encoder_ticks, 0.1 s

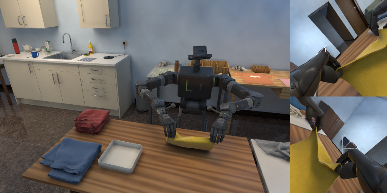R joints 99 38 -90 79 82 -28 9, 705 -112 128, 33 24 -91, 74 54 41, 0, tips 17 45 122, 21 60 126, 4 55 124, -12 53 122, -27 55 109. L joints 94 37 -81 83 53 -41 37, 716 124 142, 38 -15 -91, -85 34 -41, 0, tips 18 -41 123, 20 -57 124, 4 -47 125, -13 -47 122, -27 -49 109. Torso joints 182. Base. Camera 1677 -14 843, -88 -24 -42, -25 97 -2
3171,2481,1020,2943,2976,1728,2153,0,17,45,122,21,60,126,4,55,124,-12,53,122,-27,55,109,3119,2466,1129,2988,2648,1582,2472,0,18,-41,123,20,-57,124,4,-47,125,-13,-47,122,-27,-49,109,182,0,0,2048

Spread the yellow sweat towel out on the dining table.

3168,2446,1014,2871,3046,1734,2074,0,18,62,114,20,45,120,4,52,122,-12,53,122,-27,55,109,3118,2436,1122,2919,2680,1610,2424,1,18,-62,114,20,-46,120,5,-40,122,-13,-48,122,-27,-49,109,182,0,0,2048
